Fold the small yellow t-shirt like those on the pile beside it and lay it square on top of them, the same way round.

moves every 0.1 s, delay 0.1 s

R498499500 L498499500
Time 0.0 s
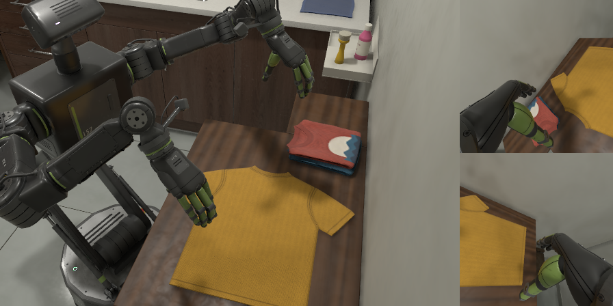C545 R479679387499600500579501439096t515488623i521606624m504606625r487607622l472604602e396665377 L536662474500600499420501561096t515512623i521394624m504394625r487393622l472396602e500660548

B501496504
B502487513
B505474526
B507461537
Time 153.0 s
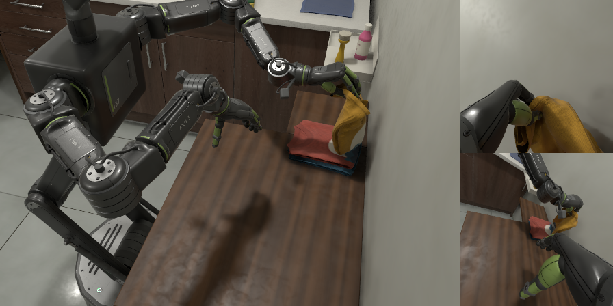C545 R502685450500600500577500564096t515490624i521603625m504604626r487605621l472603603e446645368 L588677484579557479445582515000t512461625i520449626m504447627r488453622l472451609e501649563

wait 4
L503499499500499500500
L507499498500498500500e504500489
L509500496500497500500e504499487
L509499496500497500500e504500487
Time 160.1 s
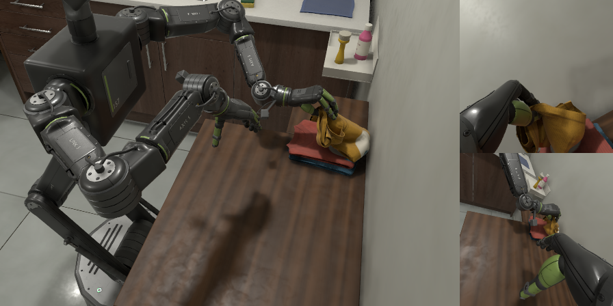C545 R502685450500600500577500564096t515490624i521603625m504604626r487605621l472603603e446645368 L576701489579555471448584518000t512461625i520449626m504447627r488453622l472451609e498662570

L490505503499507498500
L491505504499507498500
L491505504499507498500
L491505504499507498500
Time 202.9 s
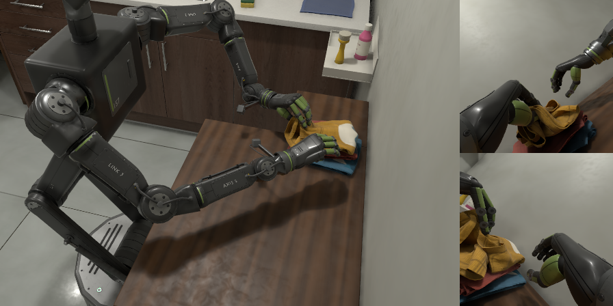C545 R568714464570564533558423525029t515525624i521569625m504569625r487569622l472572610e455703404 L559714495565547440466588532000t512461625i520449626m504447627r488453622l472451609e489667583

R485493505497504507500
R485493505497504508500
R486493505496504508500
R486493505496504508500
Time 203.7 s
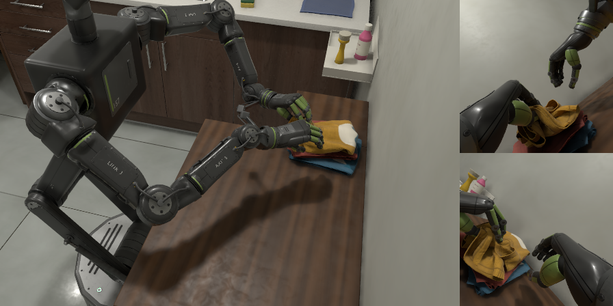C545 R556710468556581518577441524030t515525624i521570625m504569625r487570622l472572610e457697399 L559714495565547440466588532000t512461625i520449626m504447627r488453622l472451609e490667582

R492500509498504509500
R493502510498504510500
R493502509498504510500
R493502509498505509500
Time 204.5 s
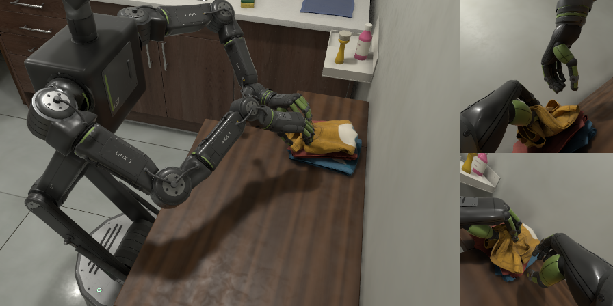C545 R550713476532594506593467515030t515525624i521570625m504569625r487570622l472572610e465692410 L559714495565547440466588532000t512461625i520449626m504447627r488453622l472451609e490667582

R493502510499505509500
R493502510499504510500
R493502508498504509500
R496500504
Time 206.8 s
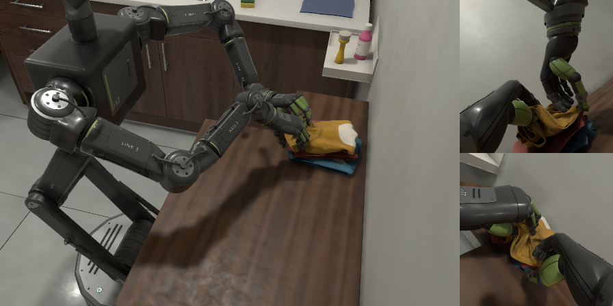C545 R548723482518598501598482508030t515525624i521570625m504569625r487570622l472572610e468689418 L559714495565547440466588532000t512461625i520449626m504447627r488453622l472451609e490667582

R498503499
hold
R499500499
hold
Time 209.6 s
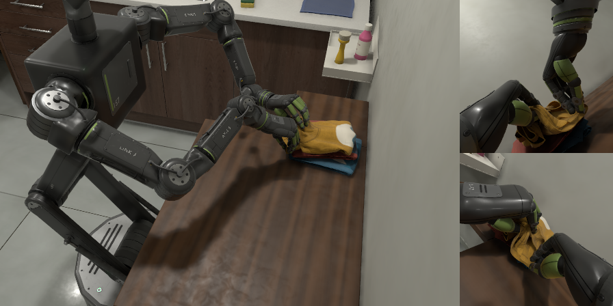C545 R545724482525597502596475508000t515540626i521554627m503552627r487548622l472550609e465693415 L557715495565547440466588532000t512461625i520449626m504447627r488453622l472451609e489668583

Rt500509497i500493498m501496498
Rt501516494i499488496m501492496
Rt501520493i499485495m501491496
hold
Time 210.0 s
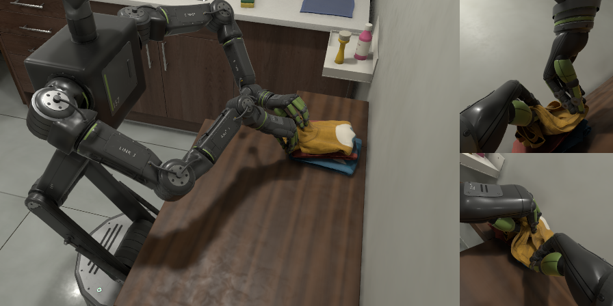C545 R544724482525597502596475508000t516543625i521552626m503552627r487547622l473549610e465693415 L557715495565547440466588532000t512461625i520449626m504447627r488453622l472451609e489668583

hold
Rt501519493
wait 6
Lt505476491i500513495m500508496r500499500l500499500
L500497499t504487495i501505498m500501498r499493501l499494501
Lt503503499i500489501m500492499r499482502l499485501
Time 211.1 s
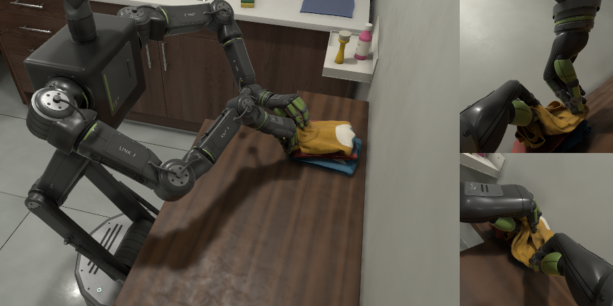C545 R544724482525597502597475508000t516543625i522550626m503551628r487547622l473549610e465693415 L557715495565547440466588532000t513460625i522449626m504447626r488453622l472451609e489668583

L500496500500499500500t502512499i499484500m501487499r500482500l499482501
L500496500t503514499i499481499m500487499l500488500
L500496500500499500500t501512500i500488498m500492500r501494499l501494499
L500498502500497500500t500505500i500495499m500497500l501496499
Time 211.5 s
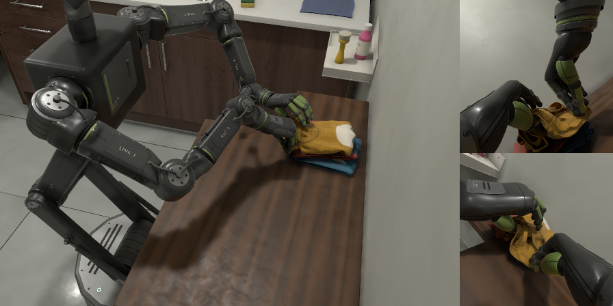C545 R544724482525597502597475508000t515543625i522550626m503551628r487547622l473549610e465693415 L558714495565547440465588532023t515472624i521435625m504434625r487434622l471433610e489667583

L500499504501496500500t500500501
L500500505501496500500i500501500
L500499505500495499500t500499500
L500499505500495500500
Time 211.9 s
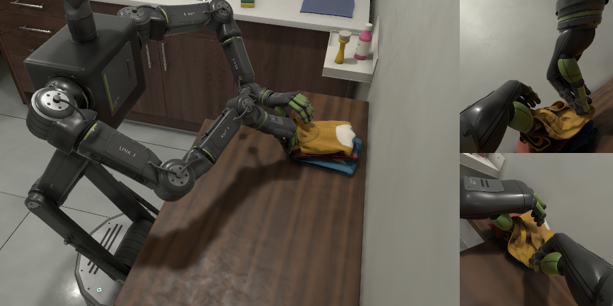C545 R544724482525597502597475508000t515543625i522550626m503551628r487547622l473549610e465693415 L558714497568547444464588530026t515474625i521432625m504432625r488432622l472430609e488668584

L500499505500496500500
L500499505500496500500
L499500505500495500500
L499500505500495500500
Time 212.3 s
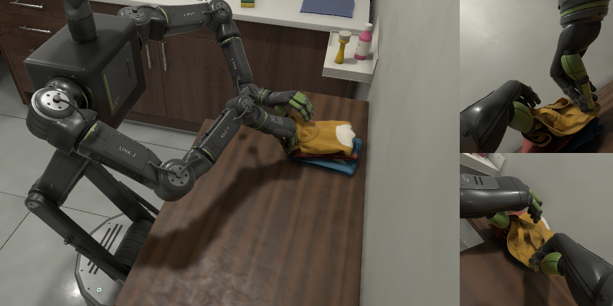C545 R544724482525597502597475508000t515543625i522550626m503551628r487547622l473549610e465693415 L559714500572547449461588527026t515474624i521433625m504432625r488432622l472430609e487668585

L500499505500495500500
L500499505500496499500
L500499505500496499500
hold
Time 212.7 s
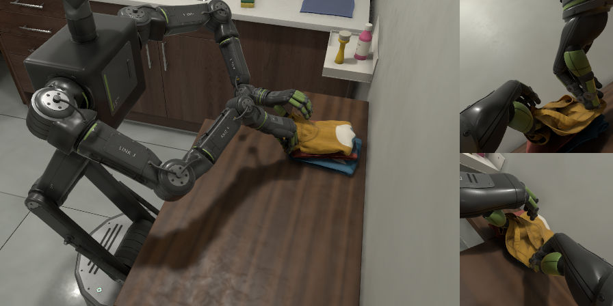C545 R544724482525597502597475508000t516543625i522550626m503551628r487547622l473549610e465693415 L559714503576547454460588524026t515474624i521433625m504432625r488432622l472430609e487669586

hold
hold
hold
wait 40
L499499502500498500500
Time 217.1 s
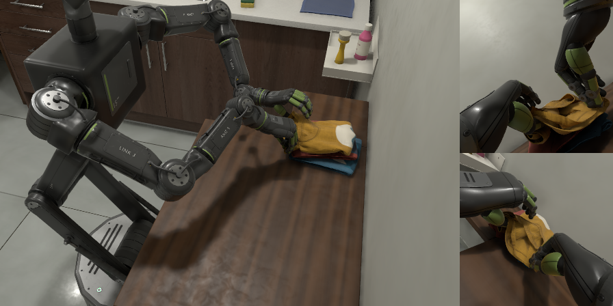C545 R544724482525597502597475508000t516543625i522550626m503551628r487547622l473549610e465693415 L559714503576547455460588524026t515474624i521433625m504432625r488432622l472430609e487669586

L500499504500496500500
L500499505500496500500
L500500506500496500500e501498500
L499500506501496500500
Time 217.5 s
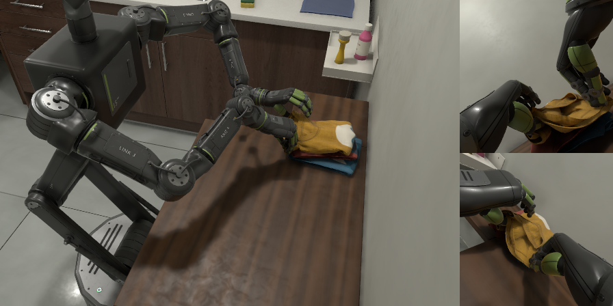C545 R544724482525597502597475508000t516543625i522550626m503551628r487547622l473549610e465693415 L560714505578547459459588521026t515474624i521433625m504432625r488432622l472430609e486669586

L500499505500496500500
L500499505500496500500
L500500505500496500500
L500499505500496500500
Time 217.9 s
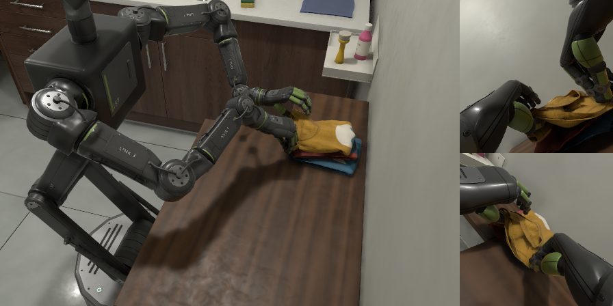C545 R544724482525597502597475508000t516543625i522550626m503551628r487547622l473549610e466693415 L560715508581547464457588519026t515474624i521433625m504432625r488432622l472430609e486669586

L500499505500496500500
L500499505500496500500
L500500505500496500500
L500500505501496500500
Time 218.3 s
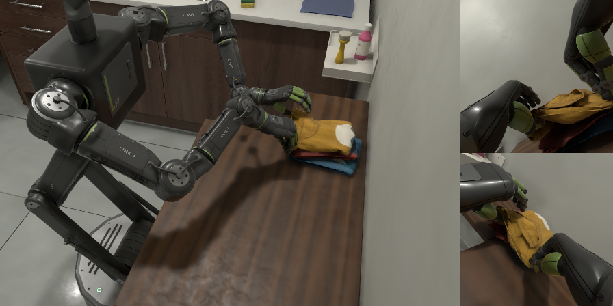C545 R544724482525597502597475508000t516543625i522550626m503551628r487547622l473549610e466693415 L561715511583547469456588516026t515474624i521433625m504432625r488432622l472430609e486670586

L500499505501497499500
L499499503500498499500
L499499500
Lt499500500
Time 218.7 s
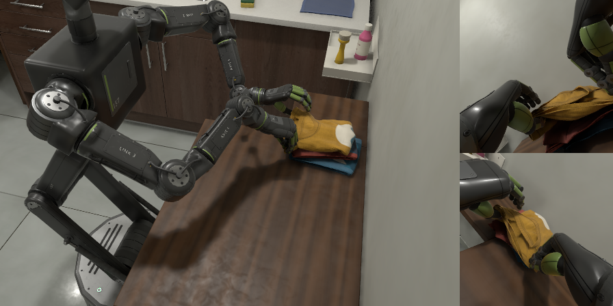C545 R544724482525597502597475508000t516543625i522550626m503551628r487547622l473549610e466693415 L561715513584547472456588515026t515474624i521433625m504432625r488432622l472430609e486670587

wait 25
Lt500500501
hold
Lt501500500
Lt500500499
hold
hold
hold
hold
hold
hold
hold
hold
hold
hold
hold
hold
hold
hold
L498500500t500496500i500504500m500505500r500506499l500505500
L498501500
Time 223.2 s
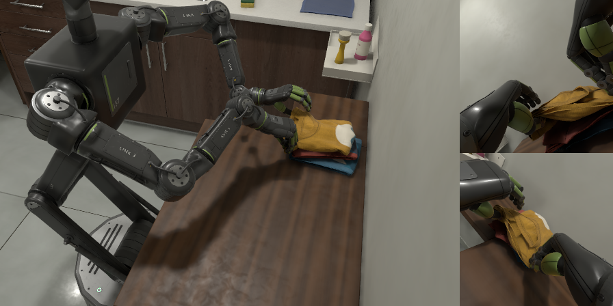C545 R544724482525597502597475508000t516543625i522550626m503551628r487547622l473549610e466693415 L561715513584547472456588515026t515474624i521433625m504432625r488432622l472430609e486670586

L498501500i500505500m500505500r500506500l500506500
L497501500t499497500i500505500m500505500r500505500l501506500
L497501500t499497500i500505500m500505500r500505500l500506500
L497501500t499497500i500505500m500505500r500505500l500506500
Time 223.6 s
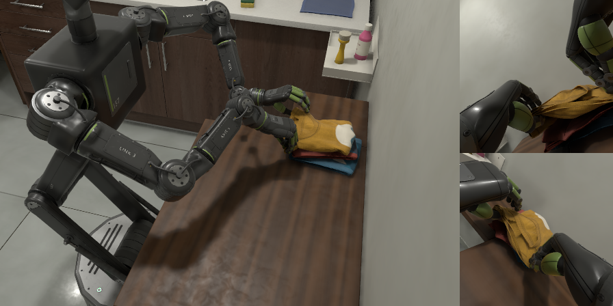C545 R544724482525597502597475508000t516543625i522550626m503551628r487547622l473549610e466693415 L560716513584547472456588515015t515469624i521439625m504439625r488440622l472438609e486671587

L498501500t500496500i500505500m500505500r500505500l500506500
L497502500t500496500i500505500m500505500r500505500l500506500
L497502500t500496500i500506500m500505500r500505500l500506500
L498501500t500495500i500506500m500505500r500505500l500506500
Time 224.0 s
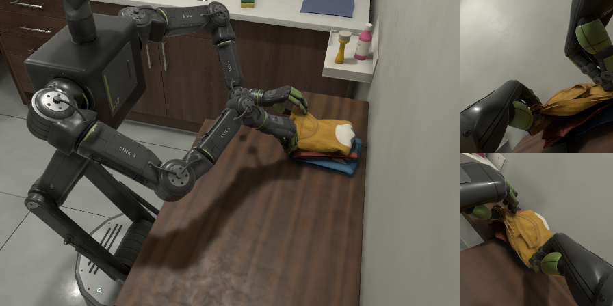C545 R544724482525597502597475508000t516543625i522550626m503551628r487547622l473549610e466693415 L560718513584547472456588515006t515466624i521444626m504445625r488447622l472446610e485672587

Lt500495500i500507499m500505500r500505500
Lt500493500i500508498m500506500r500504500
Lt500495499i500505498m500502499
Lt501488496i499509497m500504497
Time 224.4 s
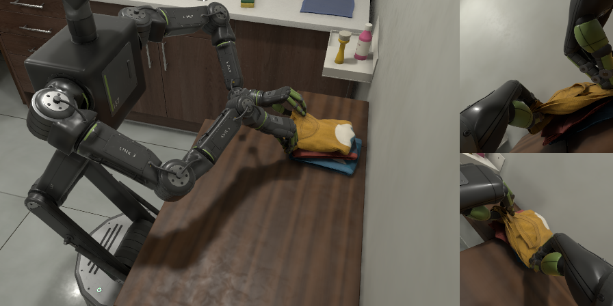C545 R544724482525597502597475508000t516543625i522550626m503551628r487547622l473549610e466693415 L560718513584547472456588515003t515466626i522448626m504449627r488452622l472450610e485672586

Lt501481494i498511496m501506497
Lt502478493i498512495m501507497
hold
Lt502479493
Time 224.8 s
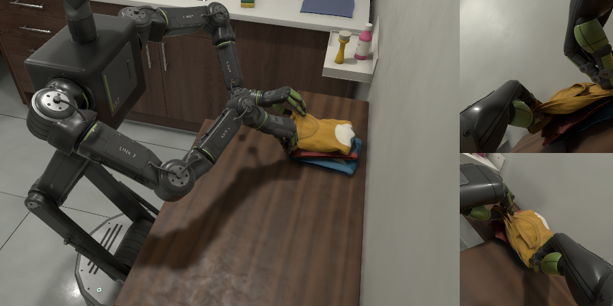C545 R544724482525597502597475508000t516543625i522550626m503551628r487547622l473549610e466693415 L560718513584547472456588515001t515465625i520447626m504449627r488453622l472451610e485672586

L498499500
L497500500
L496501500
L496501500
L496502501
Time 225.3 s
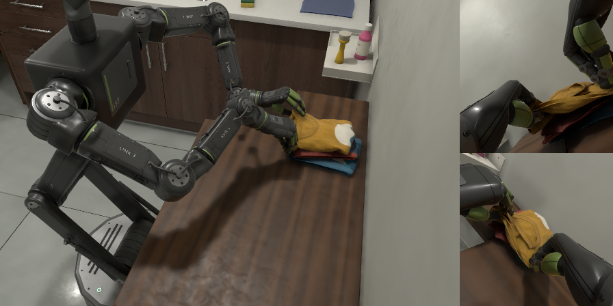C545 R544724482525597502597475508000t516543625i522550626m503551628r487547622l473549610e466693415 L559719514584547472456588515001t515464625i520447626m504449627r488453622l472451610e485672587

L496502501
L496502501
L495502500
L495502500
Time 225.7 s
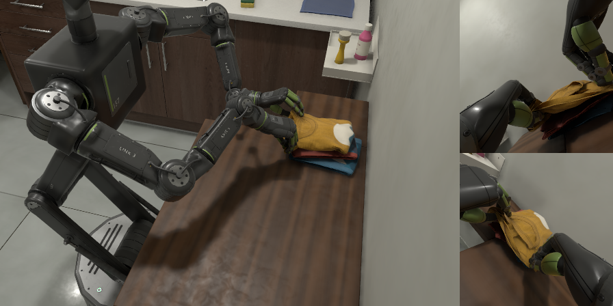C545 R544724482525597502597475508000t516543625i522550626m503551628r487547622l473549610e466693415 L558720514584547472456588515001t515464625i520447626m504449627r488453622l472451610e485673587

L495502500
L496501501
L497501500
L498500500e502498498
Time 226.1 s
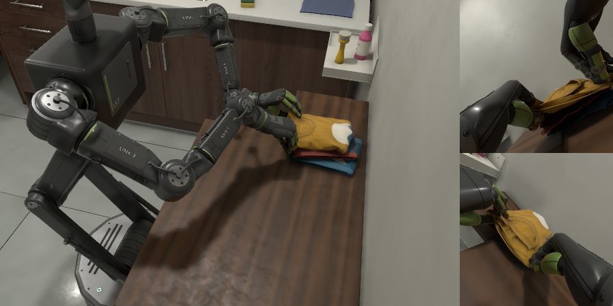C545 R544724482525597502597475508000t516543625i522550626m503551628r487547622l473549610e466693415 L556721515584547472456589515001t515464625i520447626m504449627r488453622l472451610e484673587

hold
hold
hold
hold
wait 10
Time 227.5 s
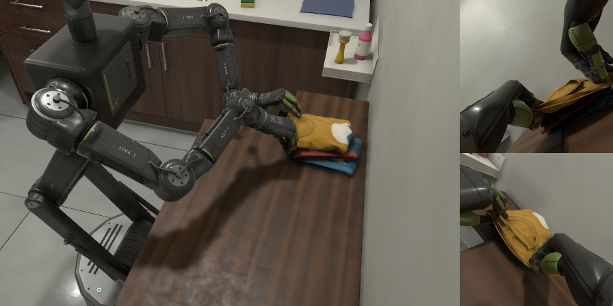C545 R544724482525597502597475508000t516543625i522550626m503551628r487547622l473549610e465693415 L556721515584547472456589515001t515464625i520447626m504449627r488453622l472451610e485673587

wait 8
R499498499
R499496499
R500494499
R500493500
hold
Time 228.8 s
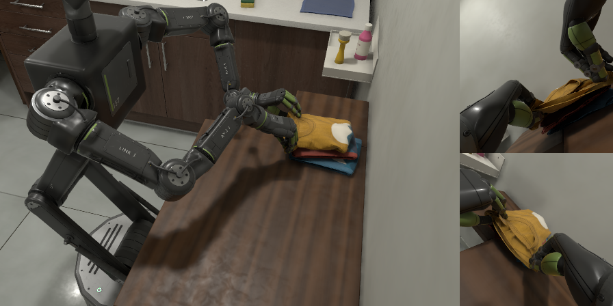C545 R544723481524597502597476508000t515543625i522550626m503551628r487547622l473549610e466692415 L556721515584547472456588515001t515464625i520447626m504449627r488453622l472451610e485673587

hold
hold
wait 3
R498494499500499499500
R498489498500499497500t501514495i498494497m501496496r500504500l499504500
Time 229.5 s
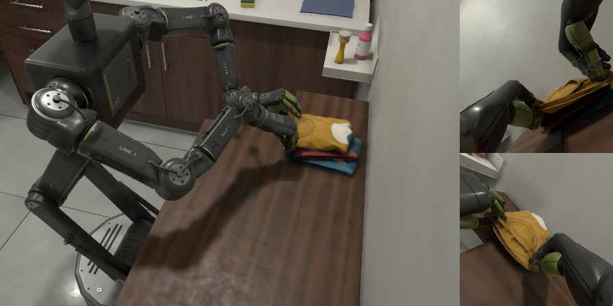C545 R544722482525597502597475508000t515543625i522550626m503551628r487547622l473549610e466692414 L556721515584547472456588515001t515464625i520447626m504449627r488453622l472451610e485673587

R499488497500499497500t500497499i500509501m501509499r499514501l498513501
R499489497501498497500t500483500i500518501m501517499r499525502l498520501
R499488498501498497500t501481499i500518500m501520499r500517500l500519500e501495494
R499489497500498497500t500481499i499516498r502508498e501495494
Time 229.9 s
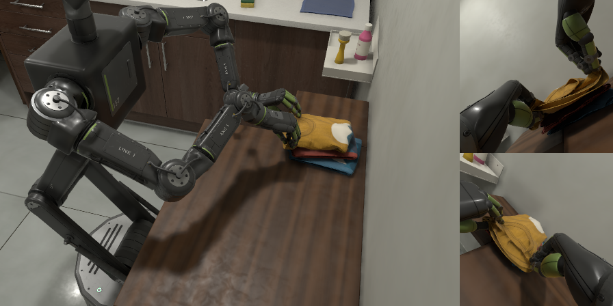C545 R545718481529596504595471511011t515535625i522560627m504563626r486565624l471564611e466690412 L556721515584547472456588515001t515464625i520447626m504449627r488453622l472451610e485673587

R499492495501496495500t500490499r501505498l501507499e497499489
R499495491502494493500m500501500l501504499
R499497489503493492500
R499497489503493492500
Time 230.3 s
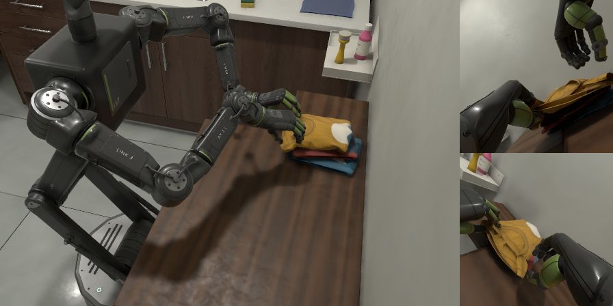C545 R545715479536593507591463517036t515521624i521572625m504573626r487572621l472574609e463691405 L556721515584547472456588515001t515464625i520447626m504449627r488453622l472451610e485672587

R499497490503493493500
R499497490502493493500
R499498490502492492500
R499498490503492492500
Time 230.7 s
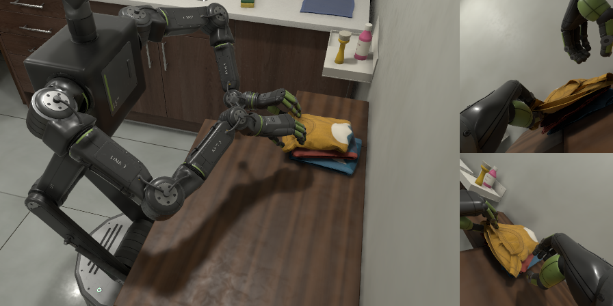C545 R545714475545588515584452525036t515521624i521572625m504572626r487573621l472575609e458693397 L556721515584547472456588515001t515464625i520447626m504449627r488453622l472451610e485672587

R500497489503493493500
R500497489503493493500
R499498490503493492500
R499498489503493492500
